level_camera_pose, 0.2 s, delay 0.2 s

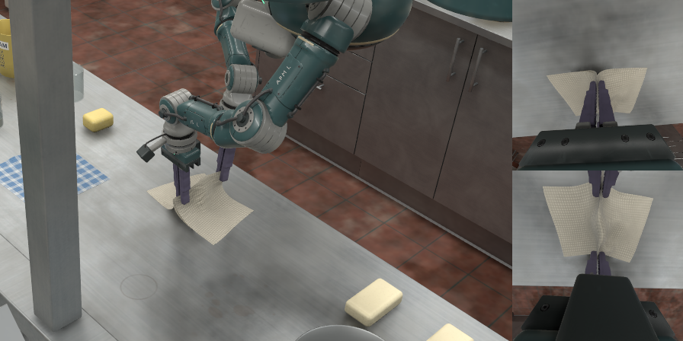R 22 1016 1460, -10 99 -9, -67 0 74, 3. L -58 1027 1381, 8 99 7, -69 0 73, 4. Camera 1077, 5 56 82, 100 -9 0
R506754615490599491433500574003 L486757595508599507431500573004

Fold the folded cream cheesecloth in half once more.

R501746620488599493432497573004 L481747600503600506431497572000
